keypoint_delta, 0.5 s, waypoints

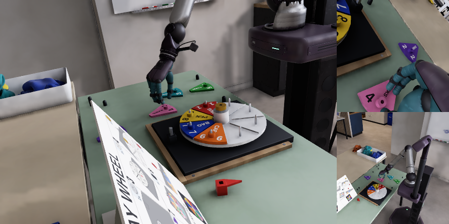R -62 399 908, 0 100 0, -65 0 -76, 30, tips 16 24 125, 24 69 125, 7 69 126, -10 41 66, -21 39 59. Base. Camera 448, -6 45 89, 99 12 0

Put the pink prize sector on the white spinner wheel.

R501524499492501491507501508t499506500i500496500m500494500r500500500l500500500 B500500500
